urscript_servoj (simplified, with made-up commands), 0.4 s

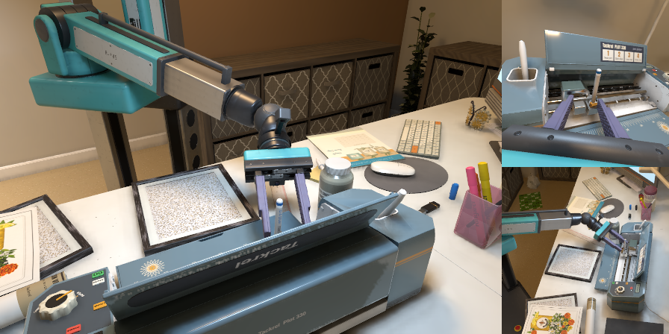R joints -75 76 161 -73 -51 90, 452 727 86, 86 34 -38, 37 -93 1, 58. Torso joints 575. Camera 919 828 473, -83 -29 -49, -31 95 -3
servoj([-1.3061, 1.3203, 0.161, -1.2701, -0.8878, 1.5736])
rq_move(139)
set_torso([0.575])

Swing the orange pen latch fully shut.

servoj([-1.3042, 1.3210, 0.154, -1.2703, -0.8596, 1.5711])
rq_move(128)
